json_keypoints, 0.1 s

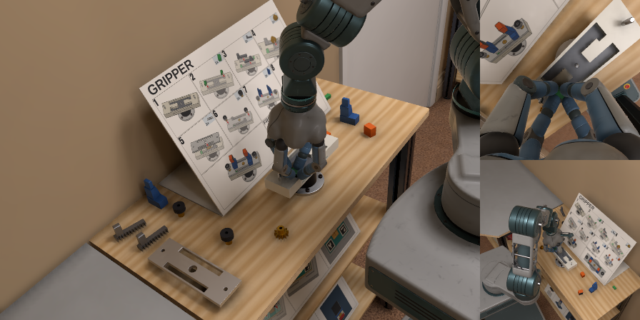R 395 76 86, 13 2 -99, -98 -13 -13, 16, tips 0 -17 157, 13 0 157, 0 18 158, -13 0 157. Base. Camera -123 581 722, 62 -46 -64, -68 -72 -14
{"arm": {"points": [378.9, 73.4, 205.3, 412.4, 77.9, 88.7, 377.3, 73.2, 84.0], "thumb": [0.0, -17.1, 157.2], "index": [13.1, 0.0, 157.4], "middle": [0.0, 17.7, 157.8], "ring": [-12.9, 0.0, 157.4]}, "base": [0.0, 0.0, 0.000]}

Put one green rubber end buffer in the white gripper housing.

{"arm": {"points": [378.1, 73.8, 205.2, 404.3, 77.4, 87.7, 383.7, 74.6, 84.9], "thumb": [0.0, -13.2, 155.2], "index": [7.9, 0.0, 155.6], "middle": [-2.0, 11.6, 154.8], "ring": [-9.3, 0.0, 156.0]}}
